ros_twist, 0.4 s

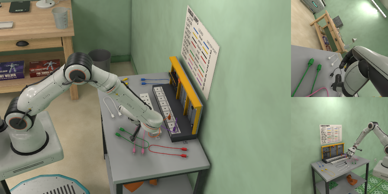R 574 -3 868, 28 46 -84, -38 86 35, 11, tips 24 43 155, 25 90 157, 9 62 105, -14 57 94, -30 55 85. Base. Camera 66 -1074 2033, 37 66 -65, 89 -45 4

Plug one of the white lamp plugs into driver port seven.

twist: {linear: {x: -0.030, y: 0.068, z: -0.014}, angular: {x: -0.30, y: 0.17, z: 0.60}}
gripper: {position: 0.011}
thumb: {thumb_x: 0.000, thumb_y: 0.000, thumb_z: 0.000}
index: {index_x: 0.000, index_y: 0.000, index_z: 0.000}
middle: {middle_x: 0.000, middle_y: 0.000, middle_z: 0.000}
ring: {ring_x: 0.000, ring_y: 0.000, ring_z: 0.000}
little: {little_x: 0.000, little_y: 0.000, little_z: 0.000}
cmd_vel: {linear: {x: 0.000, y: 0.000}, angular: {z: 0.000}}
